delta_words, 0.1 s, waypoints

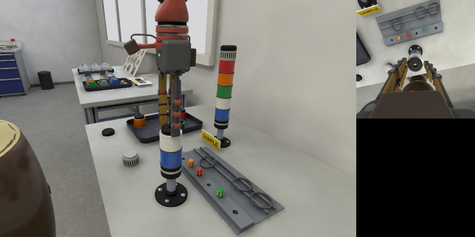R -14 189 428, -1 100 0, 28 0 -96, 52. Camera 405, 0 39 92, 100 -1 0

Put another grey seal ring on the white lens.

R up 1 tipaway 0
